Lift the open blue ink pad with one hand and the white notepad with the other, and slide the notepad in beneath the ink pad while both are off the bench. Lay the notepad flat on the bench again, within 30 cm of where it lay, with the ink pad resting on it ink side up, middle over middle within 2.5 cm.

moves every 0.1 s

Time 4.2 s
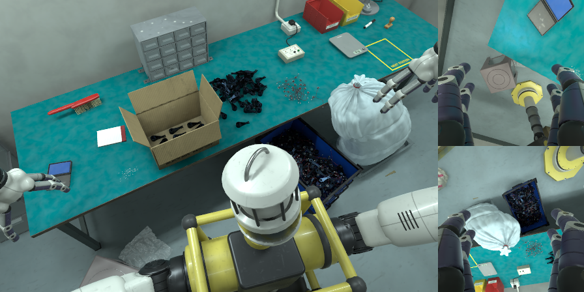C558 R690716451500600500403500476202t529383735i529616735m471616735r471384735e708662338 L319758347500600500556500583202t529617735i529383734m471383734r471617734e341699234

Rt500501500i500499500m500499500r500501500 Lt500499500i500501500m500501500r500499500
R505500496501501502500t500512500i500488500m500488500r500512500 L502500507500499500500t500488500i500512500m500512500r500488500
R512501489503501505500 L505501519500497500500i500512500m500512500
R517504485506502508500t500510500i500489500m500489500r500511500e523520471 L508502529500495500500t500489500i500511500m500511500r500489500e491498526
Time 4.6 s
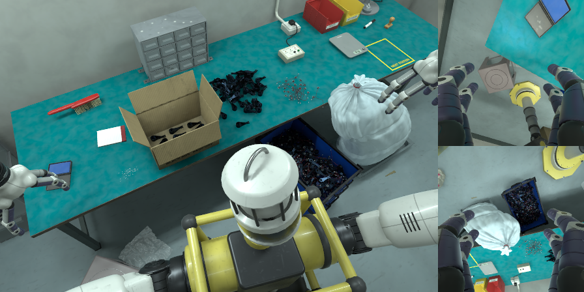C558 R693717448496600503403496477185t529395735i529605735m471605735r471395735e711665335 L320758352500600500553500584185t529606735i529395735m471395735r471605735e341698237

R518507483507502511500t500506499i500490499m500490499r500510499e520519463 L510502535500494500500t500494500i500511500m500511500r500489500e491496531
R515507482507501512500t500505500i500489500m500489500r500511500e515516461 L509503537500495500500t500495500i500511500m500511500r500489500
R512509485507500512500t500506500i500489500m500489500r500511500e512515463 L510503537500494500500t500495500i500511500m500511500r500489500e504476531
R509511488507499512500t500507500i500488500m500488500r500511500e512517466 L511502539501493500500t500493500i500511500m500511500r500489500e514462531
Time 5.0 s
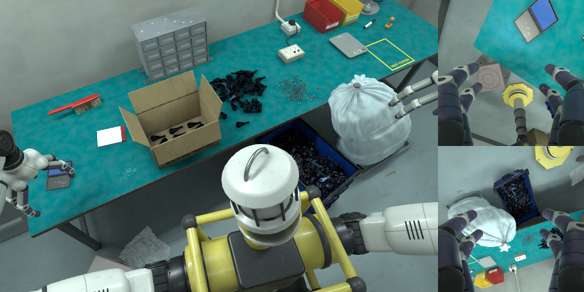C558 R698720442478596514405481476165t529402735i529593735m471593735r471407735e718673319 L324760368501600498545501589166t529598735i529407735m471407735r471593735e339692252

R504512491508499513500t500508500i500489500m500489500r500511500e518526471 L511502541501493501500t500492500i500511500m500511500r500489500e515463534
R497512493508498514500t500508500i500489500m500489500r500511500 L511503545502493501500t500492500i500511500m500511500r500489500e511473537
R490511496509496514500t500509500i500489500m500489500r500511500 L512505549502492500500t500492500i500511500m500511500r500489500
R482509500510494514500t500509500i500488500m500488500r500512500 L513504551502491500500t500492500i500512500m500512500r500489500
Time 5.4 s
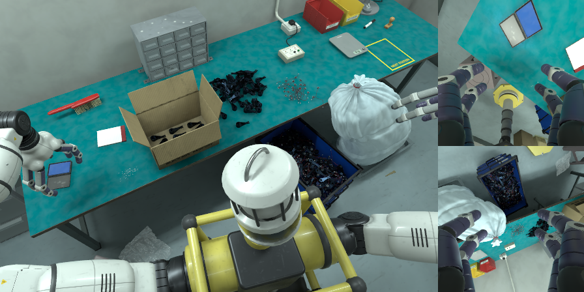C558 R695725440458587525411466469140t529413735i529579735m471579735r471421735e728687308 L329761389501600498534502594142t529588735i529421735m471421735r471579735e345677271

R475506503510492514500t500509500i500489500m500489500r500511500 L514504551502491501500t500491500i500512500m500512500r500489500
R468501504510491514500t500509500i500488500m500488500r500512500 L514505552503490501500t500491500i500512500m500512500r500488500
R464498506509490513500t500510500i500488500m500488500r500512500 L513506551503490500500t500490500i500512500m500512500r500488500
R459493505509489513500t500510500i500495500m500495500r500510500 L512507551503490500500t500490500i500510500m500510500r500489500e508498544
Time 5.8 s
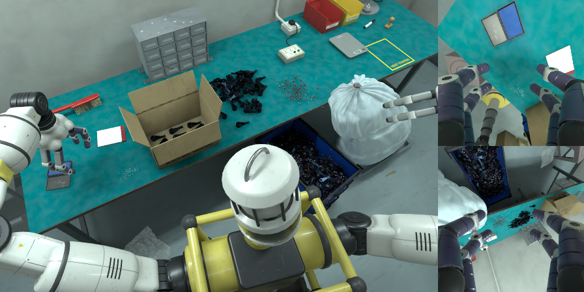C558 R679724442438573529425456451114t529425735i529564735m471564735r471435735e736704307 L335764411501600498519502598116t529576735i529435735m471435735r471565735e351670294

R457490504510489512500t500510500i500495500m500495500r500505500 L513507551502490501500t500490500i500505500m500505500r500495500e501509542
R454486501510489512500t500510500i500497500m500497500r500503500 L513507551502490501500t500491500i500503500m500503500r500496500e498515542
R451482498510488511500t500500499i500498500m500498500 L512508551503490500500t500489500e497520541
R452480496510487510500t500508499i500485498m500485498r500515498 L512510551503490500500t500496499i500509499m500509499r500491499e497523541
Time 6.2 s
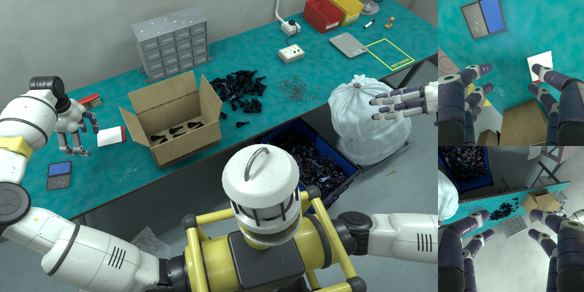C558 R661718442425560527439454435102t529434735i529562735m471562735r471439735e741716313 L341767431500600498505502600101t529565735i529439735m471439735r471561735e352676316

R452477492510487510500t500505500i500499500m500499500r500501500 L512511551503489500500t500499500i500501500m500501500r500499500e499524542
R453476489509487509500t500505500i500501500m500501500 L513511551503489501500t500498500r500501500e500526543
R455476486509487508500t500503501i500506501m500506501 L513513550502488501500e507523544
R457476483509487508500t500501500 L512517549502488500500e515516543
